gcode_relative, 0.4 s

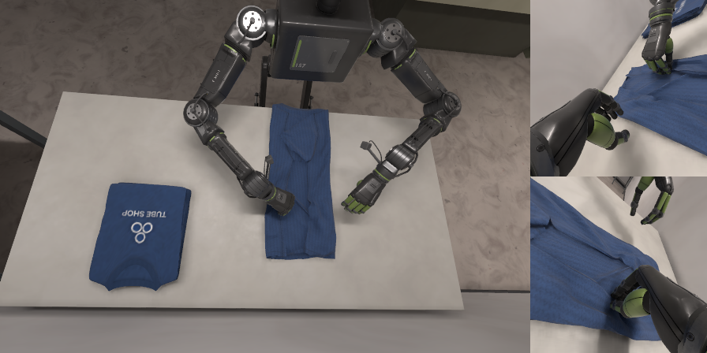R 532 -83 819, 2 3 -100, 27 96 3, 0, tips 15 37 126, 22 52 126, 4 52 127, -13 47 122, -28 49 110. L 537 145 905, 16 -13 -98, -75 63 -21, 30, tips 15 -24 125, 21 -69 125, 4 -70 125, -12 -70 122, -27 -72 109. Base. Camera 728 -237 1740, -31 9 -95, 0 100 10

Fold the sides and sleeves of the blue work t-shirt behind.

T1 G91 G1 X0.4 Y0.8 Z5.9 A0.0 B-0.1 C-0.4 S0.0
T1 M100 (thumb) 0.5 3.1 -1.5
T1 M100 (index) -0.1 -1.5 -0.5
T1 M100 (middle) 0.1 -1.1 -0.4
T2 G91 G1 X0.0 Y0.0 Z0.0 A0.0 B0.0 C0.0 S29.8
